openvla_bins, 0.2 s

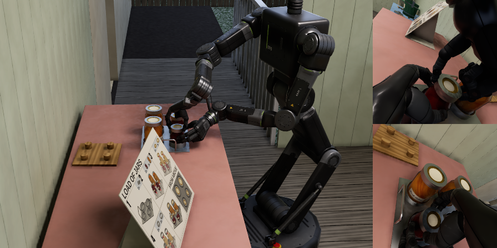R -39 12 2088, -1 90 45, -89 -21 40, 49, tips 16 15 124, 24 79 125, 6 79 125, -10 43 56, -22 42 51. L -28 48 2107, -91 38 14, -5 -44 90, 56, tips 15 -11 124, 23 -82 125, 6 -81 125, -10 -43 56, -22 -42 51. Base. Camera 1026, 1 -90 -44

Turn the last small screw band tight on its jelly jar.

128 128 128 128 123 126 128 127 110 132 129 138 130 128 138 130 128 128 128 128 128 128 128 128 128 128 128 128 108 128 128 128 128 128 128 128 128 128 128 128 128 128 128 128 128 128 128
